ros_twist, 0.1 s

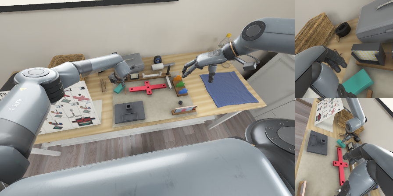R 419 -299 328, -1 0 -100, 50 87 0, 96, tips 17 -13 122, 29 106 123, 6 107 125, -13 40 67. L 658 105 85, 0 0 -100, -70 -72 0, 62, tips 17 -7 124, 27 -85 125, 6 -85 124, -13 -41 67. Base. Head -10 58. Camera 118 -12 703, 52 -9 -85, -17 -98 0

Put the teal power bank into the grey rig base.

right_twist: {linear: {x: 0.000, y: 0.000, z: 0.000}, angular: {x: 0.00, y: 0.00, z: 0.00}}
right_gripper: {position: 0.096}
right_thumb: {thumb_x: 0.000, thumb_y: 0.000, thumb_z: 0.000}
right_index: {index_x: 0.000, index_y: 0.000, index_z: 0.000}
right_middle: {middle_x: 0.000, middle_y: 0.000, middle_z: 0.000}
right_ring: {ring_x: 0.000, ring_y: 0.000, ring_z: 0.000}
left_twist: {linear: {x: 0.006, y: 0.021, z: -0.068}, angular: {x: 0.01, y: 0.05, z: 0.11}}
left_gripper: {position: 0.062}
left_thumb: {thumb_x: 0.000, thumb_y: 0.000, thumb_z: 0.000}
left_index: {index_x: 0.000, index_y: 0.000, index_z: 0.000}
left_middle: {middle_x: 0.000, middle_y: 0.000, middle_z: 0.000}
left_ring: {ring_x: 0.000, ring_y: 0.000, ring_z: 0.000}
cmd_vel: {linear: {x: 0.000, y: 0.000}, angular: {z: 0.00}}
head: {pan: 0.00, tilt: 0.00}
